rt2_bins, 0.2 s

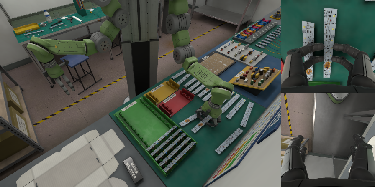R 278 -475 153, 0 0 -100, 67 74 0, 126, tips 18 -74 147, 18 74 147, -18 74 147, -18 -74 147. L 494 330 1, 0 0 -100, 82 58 0, 19, tips 18 18 130, 18 -17 130, -18 -18 129, -18 17 130. Base. Camera 914 -38 736, -67 1 -74, 7 100 -4

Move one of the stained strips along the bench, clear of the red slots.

0 128 128 128 128 128 128 0 128 128 128 128 128 128 128 128 128 128 128 128 128 128 127 128 128 128 214 128 130 128 128 126 129 128 125 129 128 131 129 128 128 128
